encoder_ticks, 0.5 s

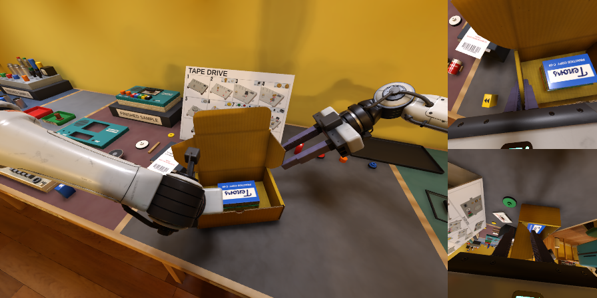R joints 94 75 -96 99 -44 64 -71, 464 -238 129, 13 75 -64, -99 14 -3, 45. L joints 109 12 -116 123 -117 71 -67, 421 12 32, 51 -5 -86, -10 -99 0, 10. Torso joints 278. Base. Camera 152 -14 456, 75 -13 -65, -17 -99 0
3114,2900,960,3172,1550,2771,1243,45,3288,2181,729,3446,716,2853,1285,10,278,0,0,2048

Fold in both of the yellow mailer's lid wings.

3107,2835,965,3202,1517,2706,1321,5,3283,2184,725,3445,711,2840,1275,7,277,0,0,2048
